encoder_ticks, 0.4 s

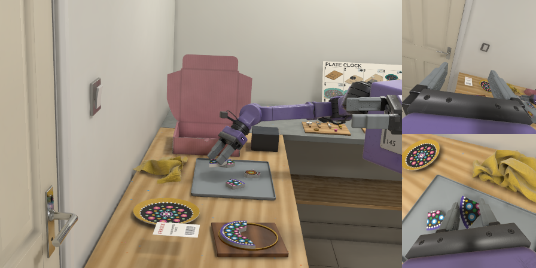R joints 117 133 61 106 79 53 -47, 367 -619 72, 72 2 -70, 3 -100 0, 45. L joints 142 78 58 130 60 20 46, 528 159 440, 78 -62 -7, -61 -78 12, 94. Torso joints 725. Camera 1474 1046 742, -51 -81 -28, -85 52 4
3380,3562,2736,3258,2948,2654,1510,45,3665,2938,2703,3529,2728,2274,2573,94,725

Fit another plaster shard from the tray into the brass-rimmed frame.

3378,3500,2718,3389,2913,2666,1584,35,3665,2938,2703,3529,2729,2273,2572,94,725
